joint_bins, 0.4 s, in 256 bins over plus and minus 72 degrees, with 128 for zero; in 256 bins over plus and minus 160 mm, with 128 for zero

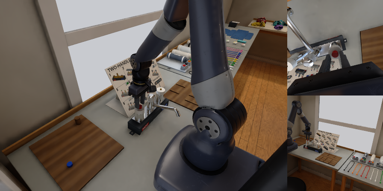R joints 13 31 111 0 38 -13, 397 -77 161, 0 0 -100, 0 100 0, 31. Torso joints 584. Base. Camera 56 388 655, 45 -65 -61, -81 -59 3

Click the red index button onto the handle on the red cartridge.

128 127 128 128 129 128 0 128 128 128 128
